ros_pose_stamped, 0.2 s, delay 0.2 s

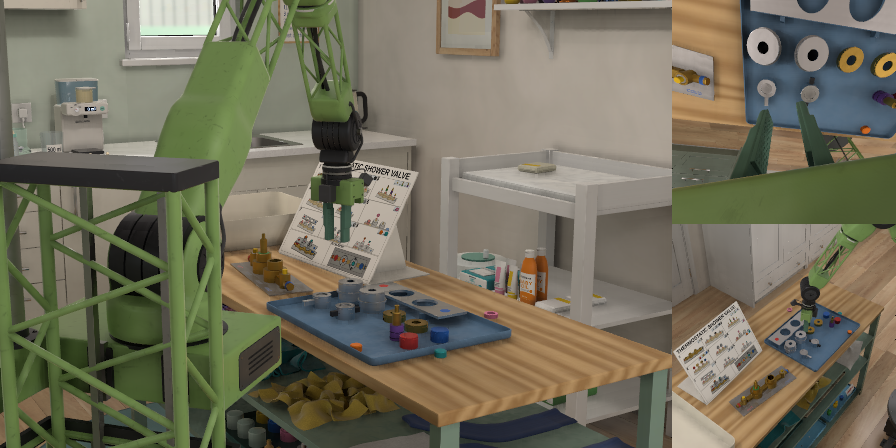R 802 0 159, 1 0 -100, -30 -95 -1, 32. Base. Camera -1179 -705 628, 92 33 -20, 34 -94 0
pose: {position: {x: 0.8021, y: 0.0003, z: 0.1590}, orientation: {x: -0.988, y: 0.153, z: -0.003, w: 0.002}}
gripper: {position: 0.0318}
base: {forward: 0.0000, left: 0.0000, turn_left: 0.000}

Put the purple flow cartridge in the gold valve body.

pose: {position: {x: 0.7250, y: -0.0884, z: 0.1552}, orientation: {x: -0.979, y: 0.205, z: -0.002, w: 0.002}}
base: {forward: 0.0000, left: -0.0001, turn_left: 0.000}
